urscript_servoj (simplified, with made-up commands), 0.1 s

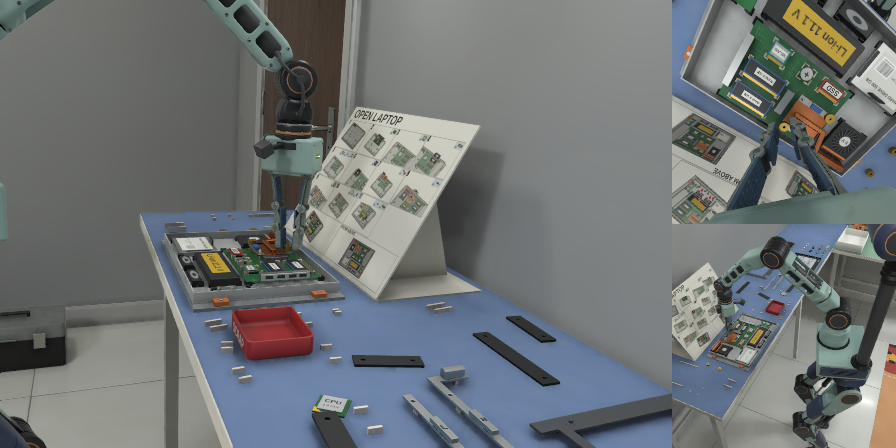R joints 5 44 -14 93 14 45 123, 554 -138 45, 1 0 -100, -52 85 -1, 20. Torso joints 363. Base. Camera -89 -987 329, 65 73 -23, 76 -65 7
servoj([0.0795, 0.7616, -0.2510, 1.6202, 0.2466, 0.7812, 2.1541])
rq_move(218)
set_torso([0.363])
set_base([0.000, 0.000, 0.0000])

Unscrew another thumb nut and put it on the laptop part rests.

servoj([0.0764, 0.7621, -0.2566, 1.6209, 0.2518, 0.7813, 2.1726])
